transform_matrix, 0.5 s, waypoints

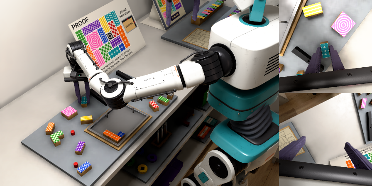R 498 -82 263, 1 1 -100, 26 97 1, 128. L 515 465 43, 0 0 -100, 55 83 0, 27. Base. Camera -518 945 992, 61 -47 -63, -61 -79 0
right matrix: -0.965 0.261 0.013 0.498 0.261 0.965 0.005 -0.082 -0.011 0.009 -1.000 0.263; gripper: 0.128
left matrix: -0.833 0.553 -0.003 0.515 0.553 0.833 -0.001 0.465 0.002 -0.003 -1.000 0.043; gripper: 0.027
base: 0.000 0.000 0.000

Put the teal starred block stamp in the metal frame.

left matrix: -0.834 0.552 -0.001 0.513 0.552 0.834 -0.001 0.465 0.000 -0.002 -1.000 0.071; gripper: 0.012
